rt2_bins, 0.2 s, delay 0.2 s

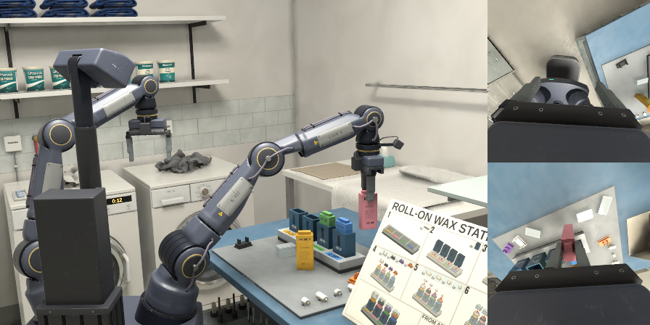R 231 -714 206, 0 0 -100, -97 -24 0, 23. L 373 -55 311, 0 0 -100, 0 -100 0, 110. Base. Camera -1294 -471 622, 98 7 -20, 6 -100 -4

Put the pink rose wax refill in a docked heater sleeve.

0 136 140 141 128 127 98 212 128 128 128 128 128 128 0 128 128 128
